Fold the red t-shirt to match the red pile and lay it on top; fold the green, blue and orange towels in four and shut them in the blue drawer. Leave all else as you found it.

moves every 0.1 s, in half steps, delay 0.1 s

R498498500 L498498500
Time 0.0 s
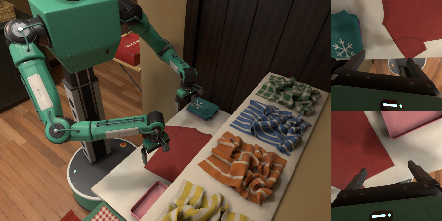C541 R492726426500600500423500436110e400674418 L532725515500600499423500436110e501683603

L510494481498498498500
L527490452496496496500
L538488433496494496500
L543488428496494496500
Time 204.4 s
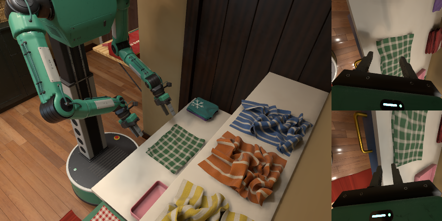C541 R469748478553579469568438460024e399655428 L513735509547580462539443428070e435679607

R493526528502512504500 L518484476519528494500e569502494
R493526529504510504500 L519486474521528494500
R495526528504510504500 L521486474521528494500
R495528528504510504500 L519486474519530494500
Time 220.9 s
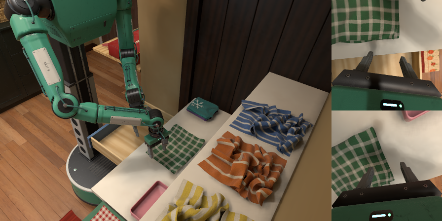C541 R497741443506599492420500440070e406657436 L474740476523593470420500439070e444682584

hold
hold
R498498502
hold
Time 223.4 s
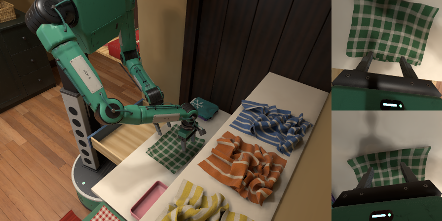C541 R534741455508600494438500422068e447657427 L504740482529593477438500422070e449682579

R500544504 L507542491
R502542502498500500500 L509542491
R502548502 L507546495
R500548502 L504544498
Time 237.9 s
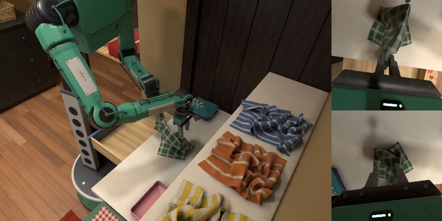C541 R527724464510599496438503422040e442656420 L499723487531593479438503422011e445681584

R479460464
R465464447500496500500 L500498500
R454480450498484500500 L502496496
R448496459496472502500 L507494493
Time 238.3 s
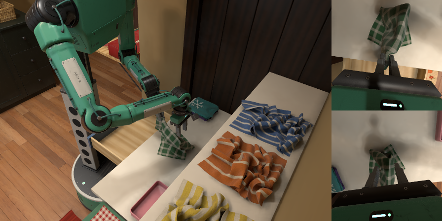C541 R521717454510599496442503419040e435654410 L499723487531593479437503422011e445682584

R449504465496468504500e468482455 L511494493498500500500
R451504467496470504500 L511494495
R451504467496470504500 L511494495498500500500
R449504467496468504500 L511494495498500500500
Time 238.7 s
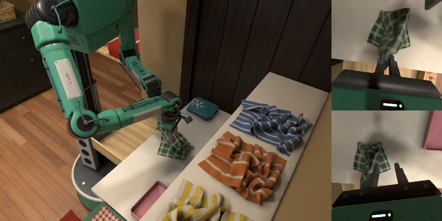C541 R510718446509599495463499407040e427650401 L502722485531593478437502422011e447682582

R449502467496468504500 L509494495496500500500
R449504467496468504500 L511494495
R449504467496470504500 L511494495
R453504469496470504520 L515494489498500500500
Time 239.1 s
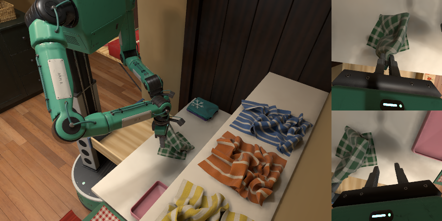C541 R498719438508599494487495401040e418646393 L504721483531592476437501422011e448682580

R460508478498468502500 L532494475496500498500
R465512487500466504500 L550492462494500495500
R469514491500466504500 L558492457495500493500
R471512491498468504500e490482483 L558492457495500493500
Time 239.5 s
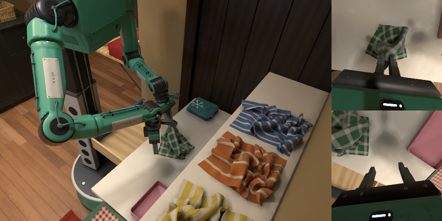C541 R491722434507600495513494401060e412642388 L514720475533591474437500422011e455681573

R469512493498466504500 L556490457495500493500
R469510491500466504500 L554490459495500493500
R469510491500468504500 L554492459493500493500
R471512493500468504500 L556498459493500493500
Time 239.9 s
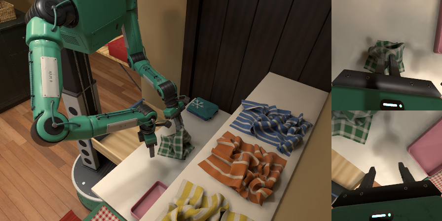C541 R484725432505600495538494408060e409638385 L526719465538588470437500422011e463679564

R484516502500470502500 L556516459495500493500
R493520507500472502500 L556532459495500493500
R499522510500472502500 L556538459493500491500
R499520512500472504500 L556540459493498491500
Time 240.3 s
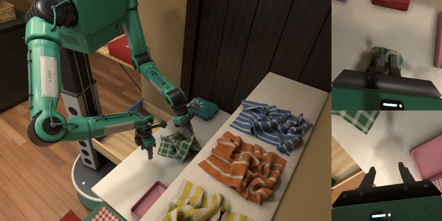C541 R482729432504600497558495419060e409638385 L539725455542584466437500422011e471676555

R497520512500472504500 L554540459493498493500
R497520512500472502500 L554538457493500493500
R497520510500472502500 L556538459495500491500
R497516508500476502500 L550534464495500493500
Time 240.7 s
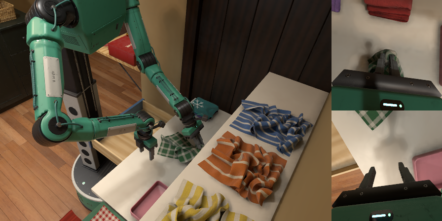C541 R481734434503600497574496433060e412639386 L552734445547580463438500422011e479669543

R499508508500486500500 L526518482
hold
hold
hold
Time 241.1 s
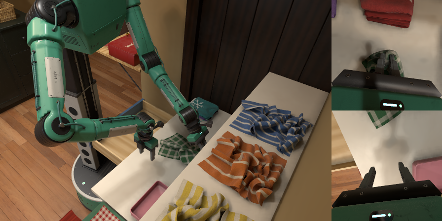C541 R481735435503600498578496438060e413640386 L555737442548579462438500422011e482667540

hold
hold
R500500500 L502498500
L502498502
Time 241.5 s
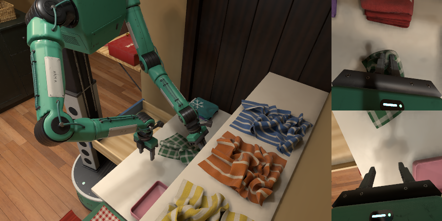C541 R481736435503600498578497438060e413640386 L556737442548579462438500422011e482666539

R500498502
hold
hold
L500496502500500498539
L500492502
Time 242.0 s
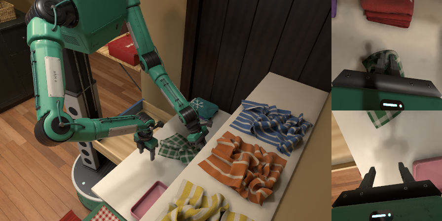C541 R481736435503600498578497438060e413640386 L556737442548579462438500422019e482666539

L498488504
L495482508
L493478513500500502500e504504516
L490470521504500504500
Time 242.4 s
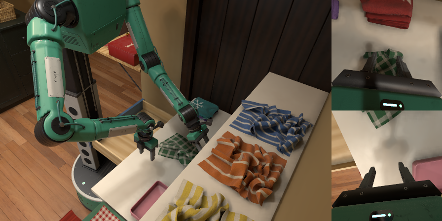C541 R481736435503600498578497438060e413640386 L555734443548579462438500422050e481668542

L489466529507500509500
L485466529507500511500
R500498504 L487470531509502511510
R505500511500500502500 L485482535513512507500
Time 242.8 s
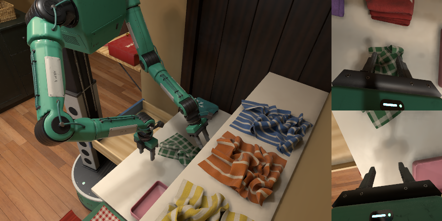C541 R481736435503600498578497438060e413640386 L552727449542585467437500422061e481670547

R508502517 L484494539516524503500
R512502521 L484504543516530503500
R512500523502500500500 L484504541518530504500
R510500523 L482502541518528504500
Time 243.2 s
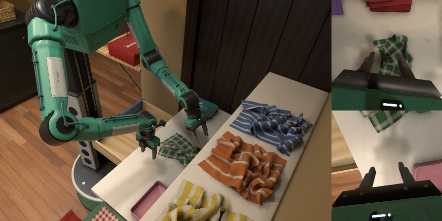C541 R484736439501600499578498438060e416642389 L548727459532590471421509439060e484671555

R510502521 L482502541518528504500
R510502521500500502500e525506512 L482504541518530504500
R512502521 L482502541518530504500
R512502521 L484504543518528504500
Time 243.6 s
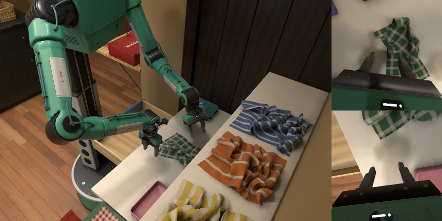C541 R487737443501600499578499438060e421643391 L545728466525594477410513458060e487671562

R510502521502500502500 L484502543516528501500
R510502519 L484502543516530501500
R510502521 L482504541518530504500
R510502521 L481508534514530505500
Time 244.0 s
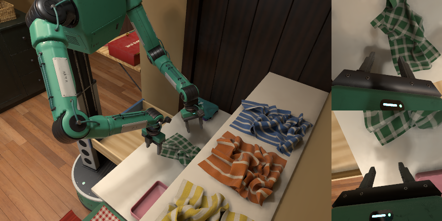C541 R489738447500600500578500438060e424645394 L541729475519597484403516481060e491671569

R510504517502500500500 L477512528509530507500
R509504515502500502500 L475516526509530507500
R509504515 L475516526509530507500
R511504515 L476516524509530507500
